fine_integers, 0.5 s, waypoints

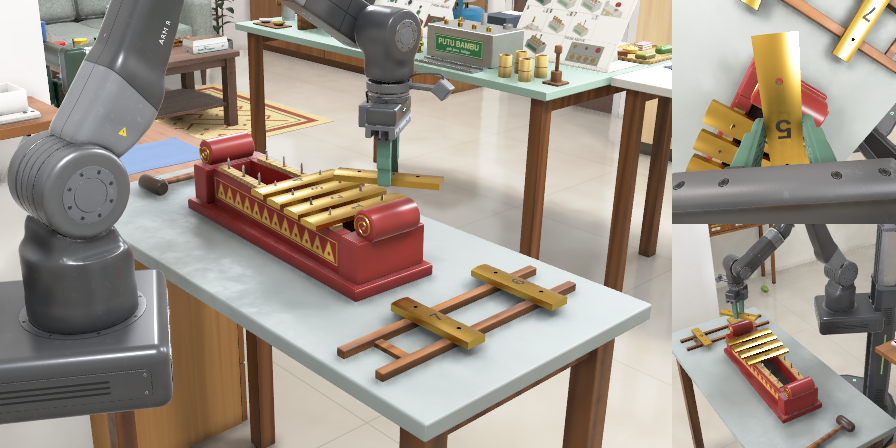R 529 198 970, 0 -1 -100, -47 -88 0, 38. Base. Camera 187 -1141 1441, 18 91 -37, 98 -19 -1
52931,19805,97017,30447,-7543,40,3767,0,0,0

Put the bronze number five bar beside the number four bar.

44745,35394,97128,31428,1201,12,42,-15,14,1
